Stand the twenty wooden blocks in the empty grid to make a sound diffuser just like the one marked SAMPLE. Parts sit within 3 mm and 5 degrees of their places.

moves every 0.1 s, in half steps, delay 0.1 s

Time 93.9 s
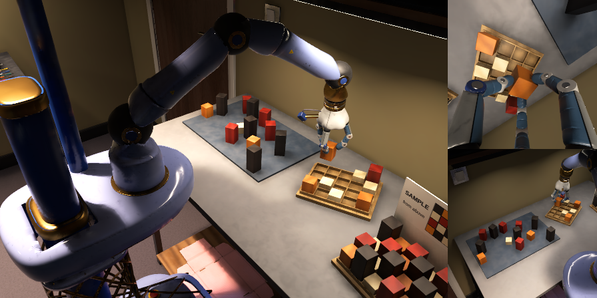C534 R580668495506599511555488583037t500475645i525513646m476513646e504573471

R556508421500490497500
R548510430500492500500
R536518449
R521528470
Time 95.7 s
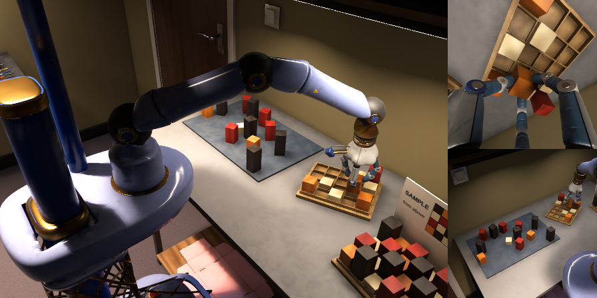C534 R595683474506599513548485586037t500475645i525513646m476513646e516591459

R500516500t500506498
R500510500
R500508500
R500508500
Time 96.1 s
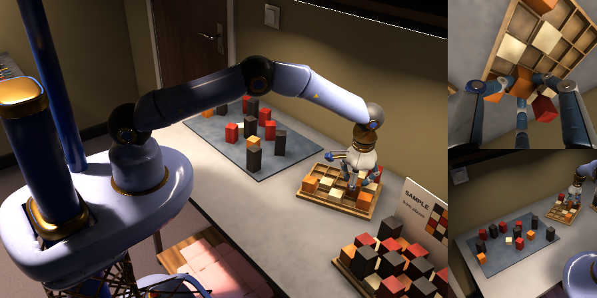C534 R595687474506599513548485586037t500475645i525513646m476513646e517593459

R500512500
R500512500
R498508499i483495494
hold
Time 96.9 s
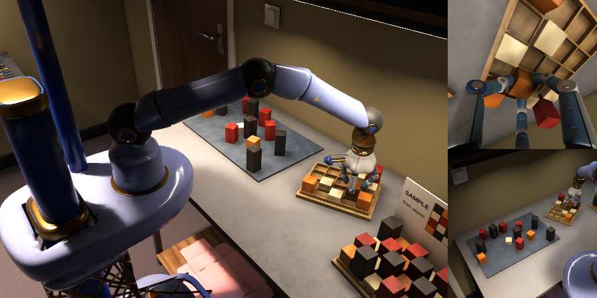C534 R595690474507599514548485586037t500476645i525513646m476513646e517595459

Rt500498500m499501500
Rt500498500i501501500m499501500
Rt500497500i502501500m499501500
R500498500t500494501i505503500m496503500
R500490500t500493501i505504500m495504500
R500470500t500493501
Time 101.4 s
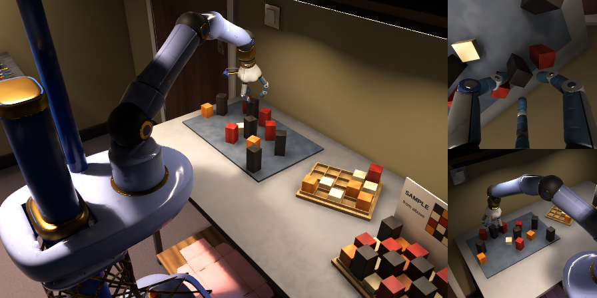C534 R523675599514597522554474580056t500465646i531518647m469518647e475584521

R500536500
R500518500
R500506500
hold
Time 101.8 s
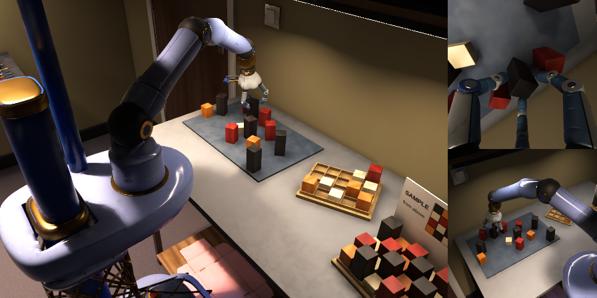C534 R523681599514597522554474580056t500465646i531518647m469518647e476588522

hold
Rt500505500i495497500m505497500
Rt500510500i490494500m510495500
Rt500511500i490494500m510494500
Rt500503500i496497499m504498499
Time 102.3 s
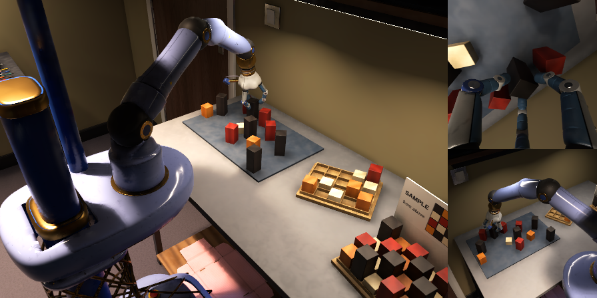C534 R523681599515597522554474580043t500471646i526515647m474515647e476588522

Rt500504498i491496496m508496496
Rt500507496i486493493m514493493
R501486498t500509496i486493494m514493494
R501462498e487482497
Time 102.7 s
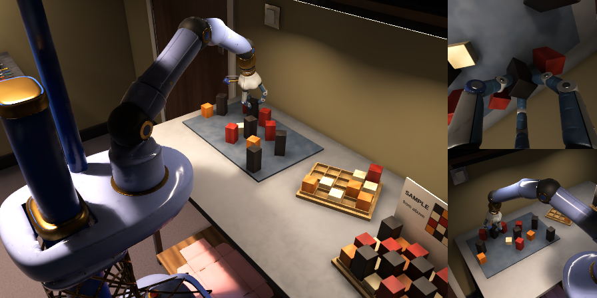C534 R523681599514597522554474580038t500474645i524513646m475513646e476588522

R500434497m513495495e485470492
R500412497
R513418479499506502500i486495495
R533440450499514502500
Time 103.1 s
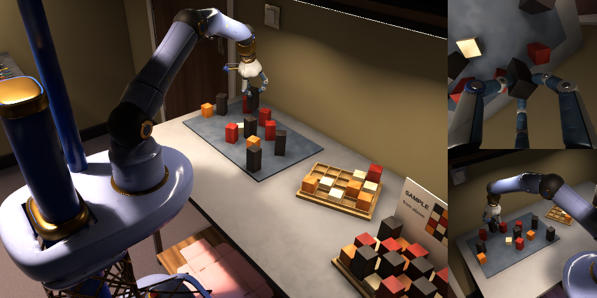C534 R524666598515596522555474579038t500474645i524512646m475513646e473582520

R547466425497520503500
R554480414496526505500
R555488410496530505500
R556490408497532503500
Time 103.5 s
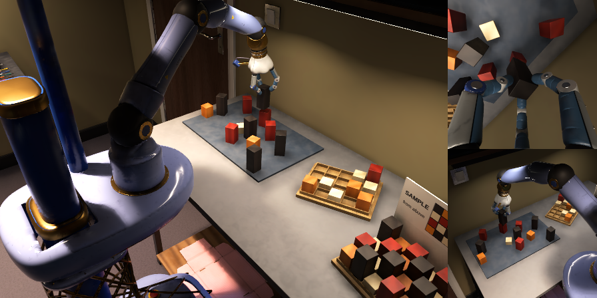C534 R534659582516597518568476569037t500475645i524513646m475513646e475573512

R556488408497532503500
R556488408497532503500
R556490408497532503500
R558490407497532503500
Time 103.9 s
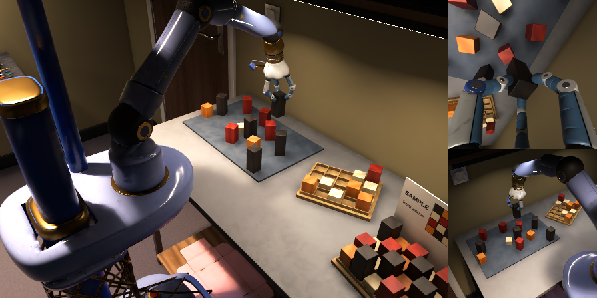C534 R547657562517598513583479551037t500475645i524513646m475513646e478568505

R556494408497532503500
R556496408497532500500
R555500410497532500500
R556504408497530500500
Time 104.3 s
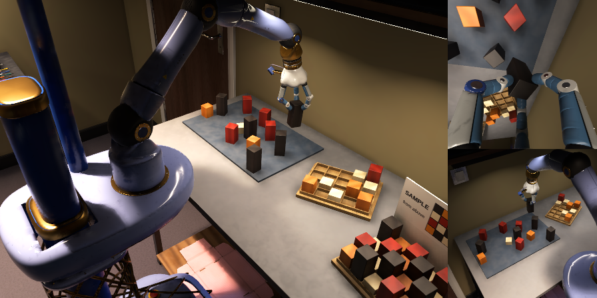C534 R560656541518598507594481529037t500475645i524513646m475513646e482566499

R555506410497530500500
R555506407497532500500
R555504410498532499500i486495495m514496496
R558504407498532499500
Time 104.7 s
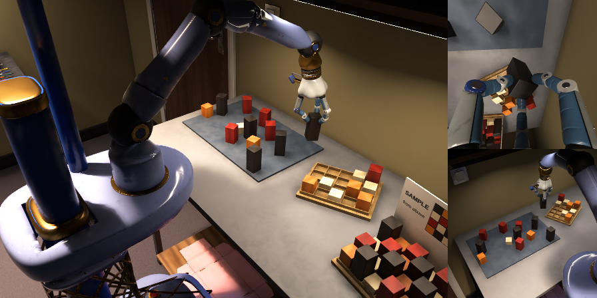C534 R572657521518598501598482507037t500475645i524513646m475513646e488568494

R556506408498530499500
R556506408498532496500
R556506411498532496500
R555506410498530496500
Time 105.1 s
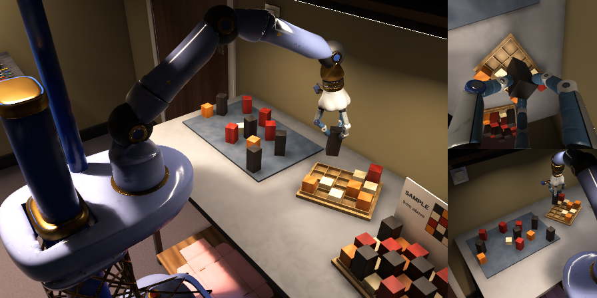C534 R585659501519598496597480483037t500475645i524513646m475514646e496572489

R556506408498530496500
R555504410500530494500
R551506417500528494500
R546510423500524494500t500506498i486496495m515495495
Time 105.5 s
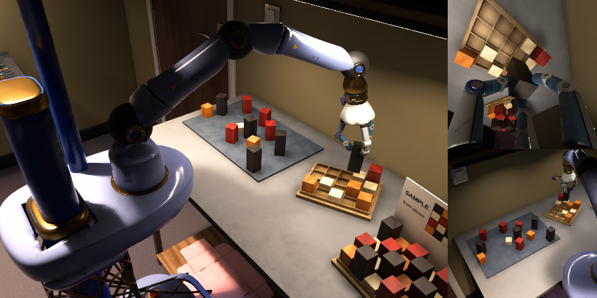C534 R596660483520598491591478464037t500475645i524513646m475514646e505579482

R533516444498516496500
R519524469
R509524487m515495494
hold
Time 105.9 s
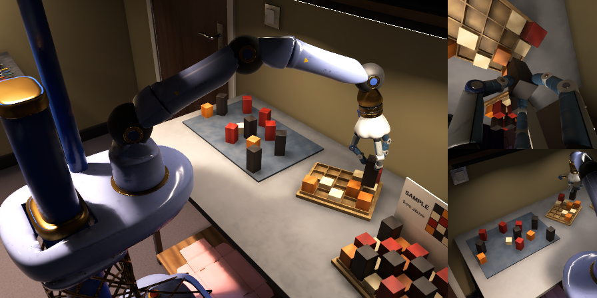C534 R604665470521597488585476453037t500475645i524513646m475514646e511587477

R500502500i485496495
hold
hold
hold
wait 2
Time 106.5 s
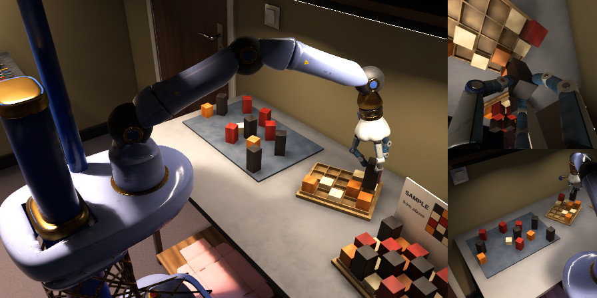C534 R604665470521597488585476453037t500475645i524513646m476513646e511588477

R500522500
R500546500
R501550498
R498542499
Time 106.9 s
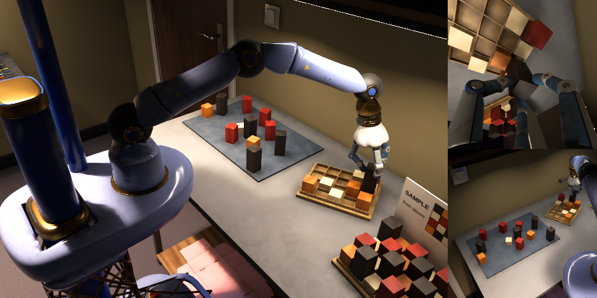C534 R604672470521597488585476453037t500475645i524513646m476513646e512590477

R500524500
R500512500
R500508500
R500508500i485496494
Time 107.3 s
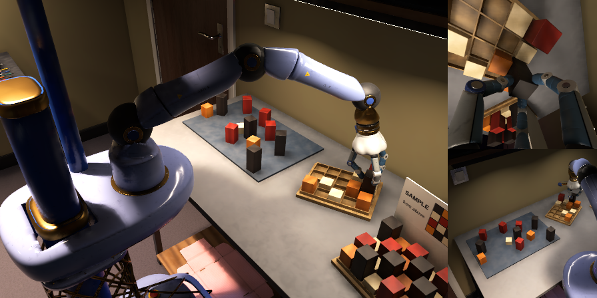C534 R604677470521597488585476453037t500475645i524513646m476513646e513592478

R500510500
R498512499
R498508499
hold
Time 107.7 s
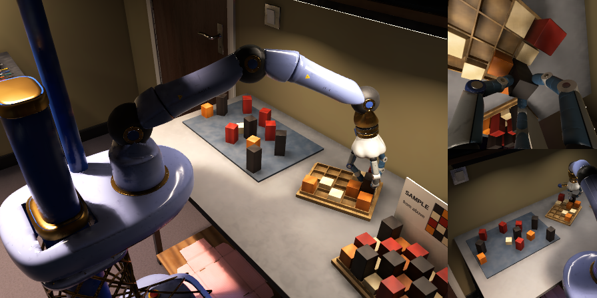C534 R604680470521597488585476453037t500475645i524513646m476513646e514593478

hold
R500500500t500504499i489497496m512497496
R500502500t500501500i496499499m504499499
Rt500499500i501500500m499500500
Rt500499500i501501500m499501500
Rt500498500i501501500m499501500
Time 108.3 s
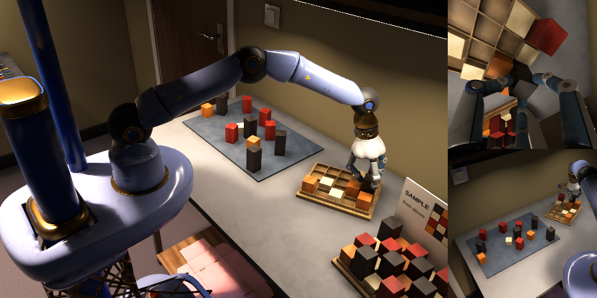C534 R604680470521597488585476453040t500474645i526514646m474514646e514594478

Rt500497500i501501500m498501500
R500496500t500494500i504503500m495503500
R500490500t500493501i505503500
R500470500t500494501i504503500
R497450503
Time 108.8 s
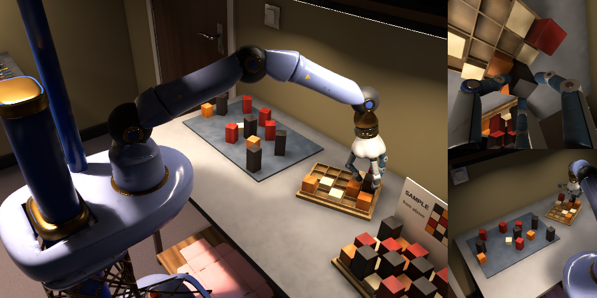C534 R604679470521597488585476453050t500468646i529516646m470517646e514593478

R482436521500496503500
R463436542499490504500t500499500m500501500
R445458560498484506500
R433486574498478509500t500499500e455454543
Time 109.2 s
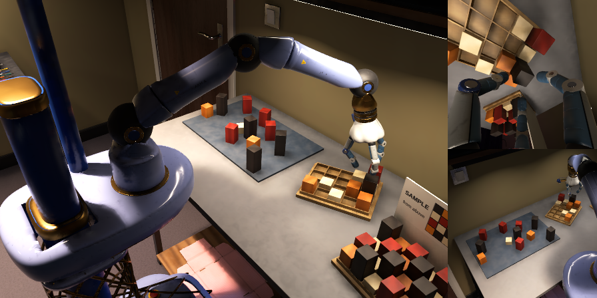C534 R601669473521597489586476455055t500465646i531518646m469517647e509585480

R427500580499474510500e455462543
R427504580499474510500e456466536
R427504580498474509500e459470528
R427504580499474510500e461472527
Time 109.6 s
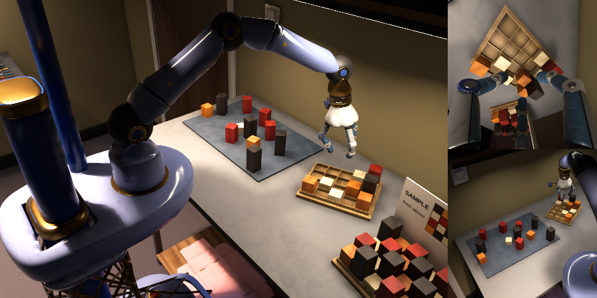C534 R584666491517598491595481473056t500464646i531518646m469518647e499575488

R426504581499474510500e462476525
R426504581499474510500e463480524
R427504580501474508500
R427504580501474508500
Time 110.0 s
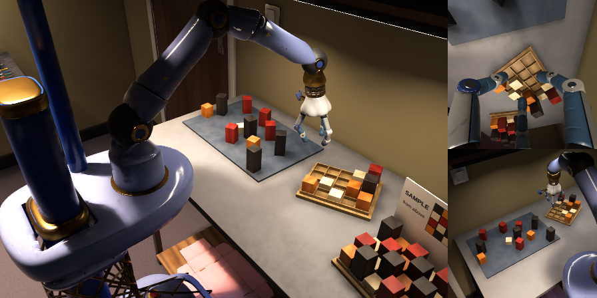C534 R568667509513599493599487493056t500464646i531518646m469518647e490569494

R429504578501474508500
R427504580501474508500
R429504581501474508500
R429504581502474507500
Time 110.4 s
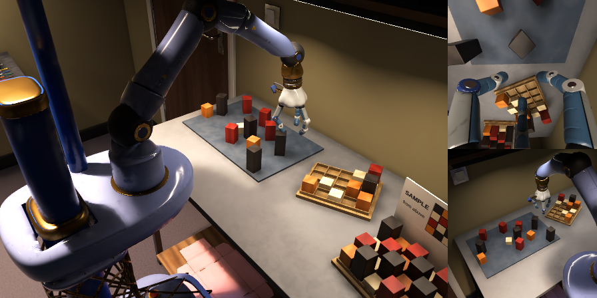C534 R552668527509600495599492513056t500464646i531518646m469518647e482566499

R427504580502474507500
R427504580503474508500
R427504580503472508500
R431504575502474507500
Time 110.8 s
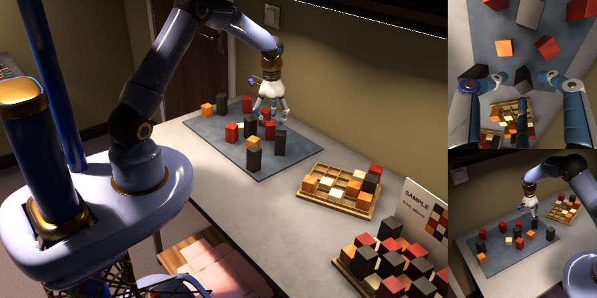C534 R535669545504600498594497533056t500464646i531518646m469518647e477566503

R437506569503478505500
R446512559503482505500
R466520539
R483528520502496501500
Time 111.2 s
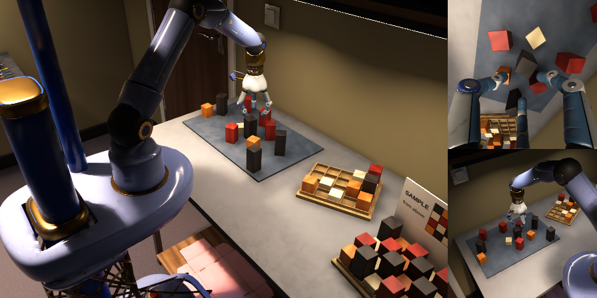C534 R521670560500600500587500549056t500464646i531518646m469518647e473568508

R495520506
hold
hold
hold
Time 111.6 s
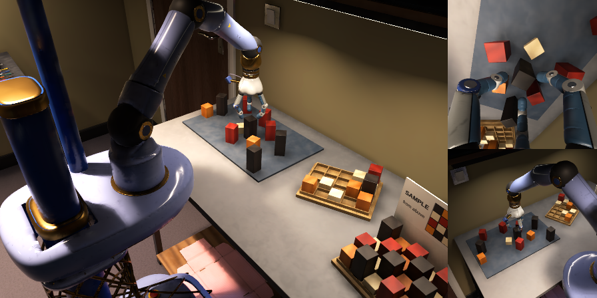C534 R519674562500600500586500550056t500464646i531518646m469518647e473570510

hold
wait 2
R501514498500498500500
R501528498498496499500
R501530498
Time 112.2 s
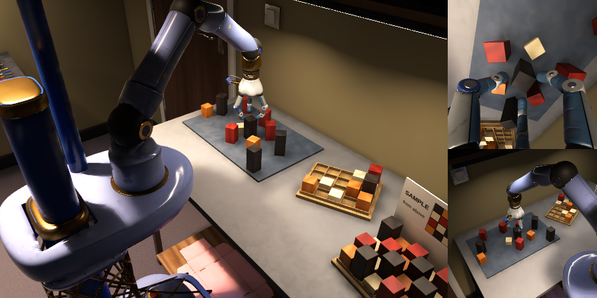C534 R519676562500600500586500551056t500464646i531518646m469518647e474570511

R500522497
R500512497
hold
hold
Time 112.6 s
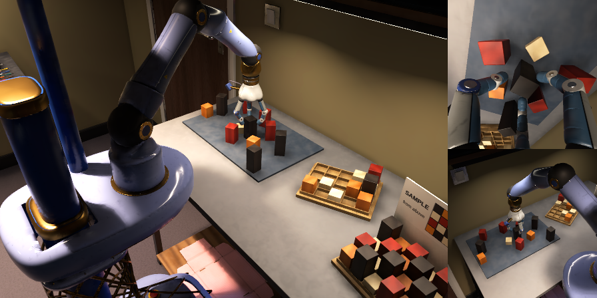C534 R519681562500600500586500552056t500464646i531518646m469518647e475572512

hold
Rt500505500i495498500m505497500
Rt500511500i490495500m509494500
Rt500512500i490494500m510494500
Rt500503499i496497499m504498499
Rt500503498i492496497m508496497
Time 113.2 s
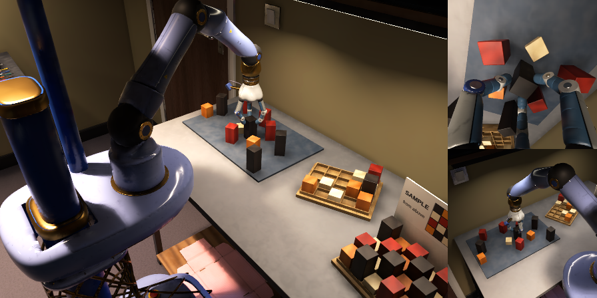C534 R519680562500600500586500552041t500473646i526514647m475514647e475572512

Rt500506497i486493494m513493494
R500488500t500508497i486493494m514493494
R500464500
R502440494i487495495m514495495
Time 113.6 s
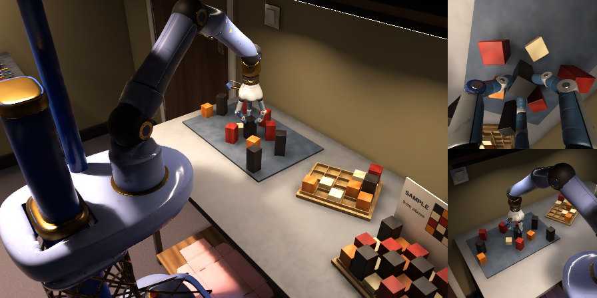C534 R519680562500600500586500552037t500475645i525512646m475512646e474572512

R508424485
R520426467500496500500
R534436442500490500500
R545448425499486502500
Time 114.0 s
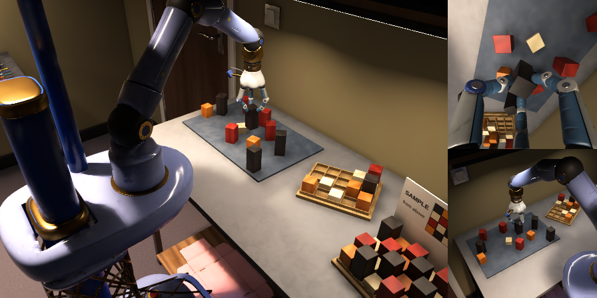C534 R521665558501600500585499553037t500475645i525512646m476512646e472565506

R549454420499486502500
R550466419499486502500
R549484413499486502500
R554496411500484500500
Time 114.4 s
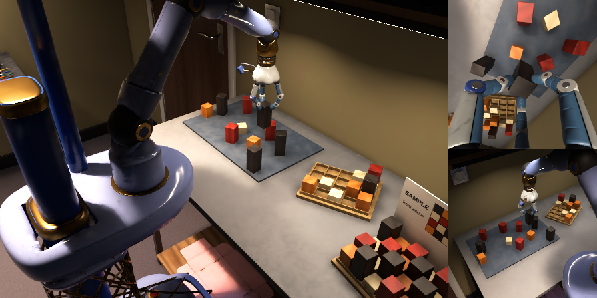C534 R532655541500600500579500562037t500475645i525512646m476512646e475558495

R554500411500484500500
R552502410500484500500
R551506412498484499500
R552508410497484500500
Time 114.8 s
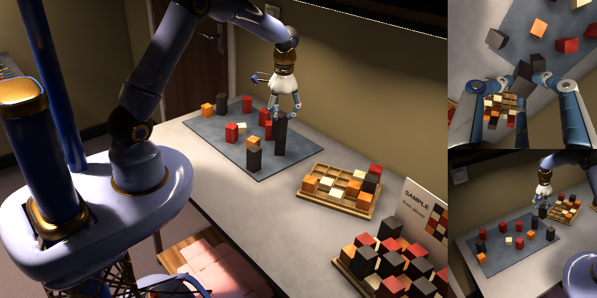C534 R544655522500600501571499571037t500475645i525512646m476512646e480557486

R552510413499484502500
R554510411500486500500e531512474
R552510410500486500500
R551510414498484499500
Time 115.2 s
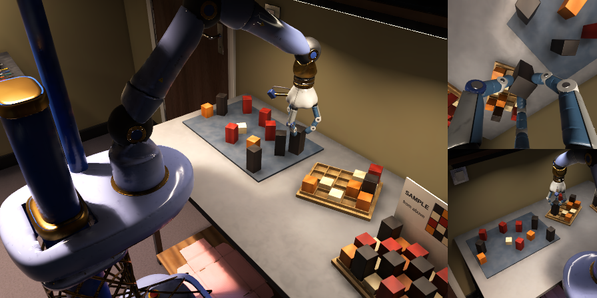C534 R556657502500600500562500579037t500475645i525512646m476512646e487559479

R552508413498484499500
R548510417500486500500
R542512428501488498500
R531518450500492497500i486496495m514496495
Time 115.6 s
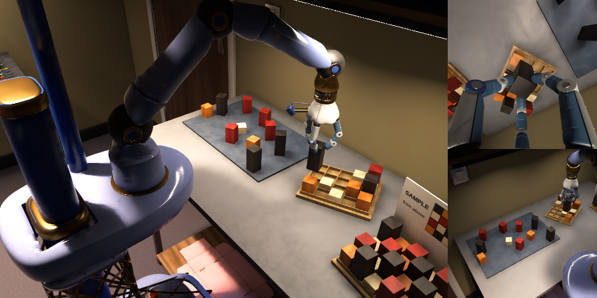C534 R566659485499600500553500585037t500475645i525512646m476512646e495563472

R517526472
R508522488
R501512496
hold
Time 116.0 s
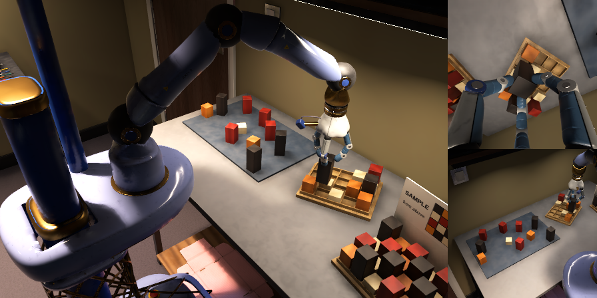C534 R572664476500600500549500587037t500475645i524512646m476512646e499567468

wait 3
R500498500
hold
hold
R500514500498500499500
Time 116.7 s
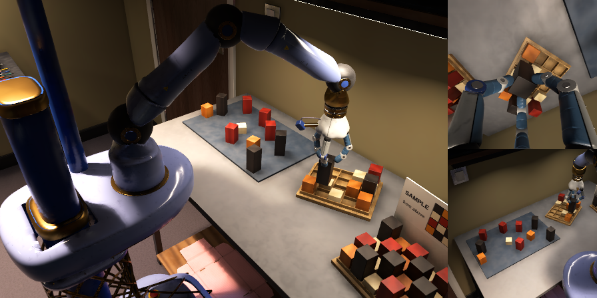C534 R572665476500600500549500587037t500475645i524512646m476512646e499567469

R499528502497498497500
R500536503
R499538502
R498534499
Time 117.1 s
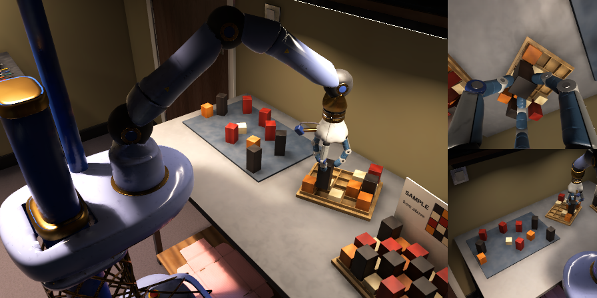C534 R572669476502600499548500588037t500475645i524512646m476512646e500568469

R500524500
R499516502
R500510500m515497495
R500506500
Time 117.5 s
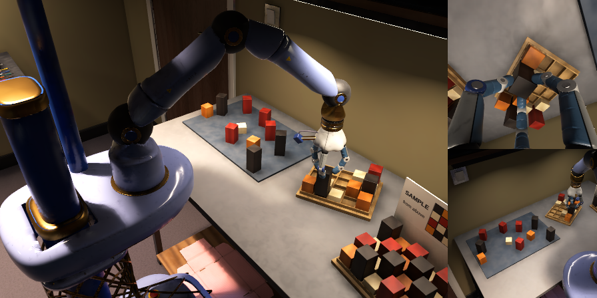C534 R572675476501600499548500588037t500475645i524512646m476512646e502571470

R500508500
R500512500
R500512500t500505498
R498508499i485496494
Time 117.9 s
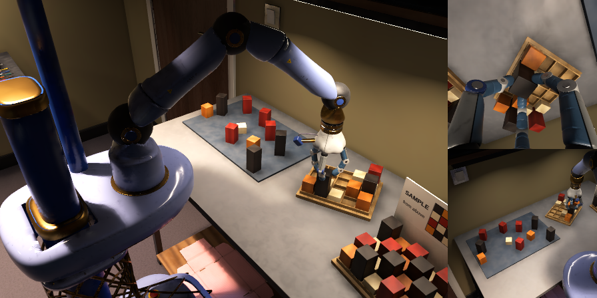C534 R572678476502600499548500588037t500476645i525513646m476513646e503572470

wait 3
R500500500t500503499i492498498m507498498
R500502500t500499500i500500501m501500500
Ri501500500m499500500
Rt500498500i501501500m499501500
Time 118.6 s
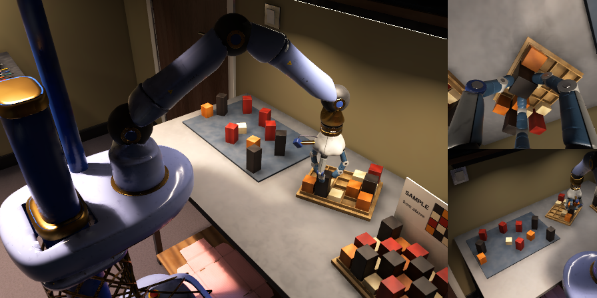C534 R572679476502600499548500588037t500476645i525513646m476513646e503572470

Rt500498500i501501499m499501500
Rt500497500i502502500m498502500
R500496500t500493501i505504500m495504500
R500490500t500492501
R499472502i503503500
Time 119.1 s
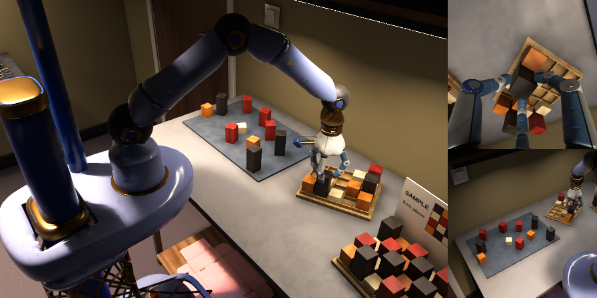C534 R572679476502600499548500588048t500469645i529516646m471516646e503572470

R495452509t500496501
R480446535499496502500
R464454562499490502500
R453476578500488500500
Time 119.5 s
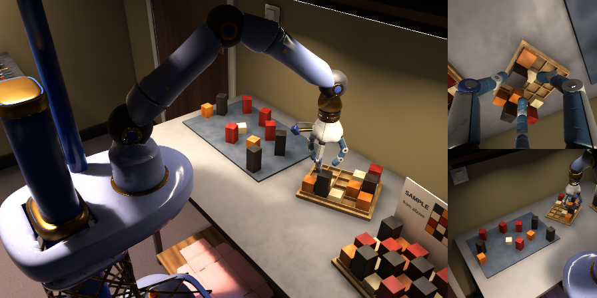C534 R568669481501600498546501589056t500464646i531518646m469518646e499567471

R446496589502486501500
R444506594500484503500
R445508593500484503500
R447506591500484500500
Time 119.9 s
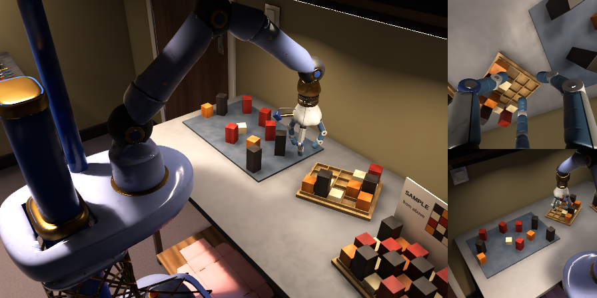C534 R557668500501600499536501593056t500464647i531518646m469518646e492563478

R445508593502484501500
R444508594502484501500
R444508592502484501500
R444506592502484501500
